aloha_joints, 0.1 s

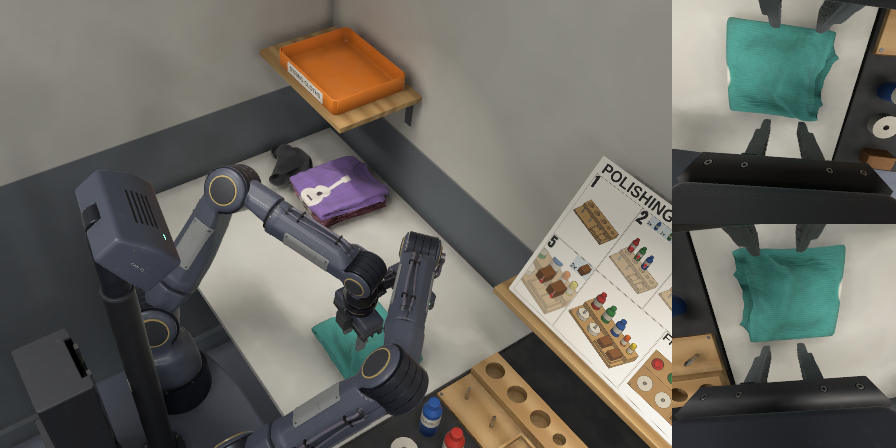R joints 3 45 43 73 -42 82 -137, 531 -59 127, 0 10 -99, 0 99 10, 37. L joints -21 43 35 85 -38 82 66, 404 -55 127, 0 7 -100, 0 -100 -7, 38. Torso joints 400. Base. Camera -162 -773 1404, 40 57 -72, 83 -55 3
[-0.369, 0.750, 0.616, 1.483, -0.666, 1.440, 1.153, 0.34, 0.050, 0.793, 0.755, 1.274, -0.729, 1.439, -2.397, 0.34, 0.400, 0.000, 0.000, 0.000]

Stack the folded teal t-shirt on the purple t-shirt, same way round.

[-0.293, 0.690, 0.631, 1.558, -0.644, 1.377, 1.115, 0.34, -0.029, 0.831, 0.728, 1.232, -0.758, 1.471, -2.353, 0.34, 0.400, 0.000, 0.000, 0.000]
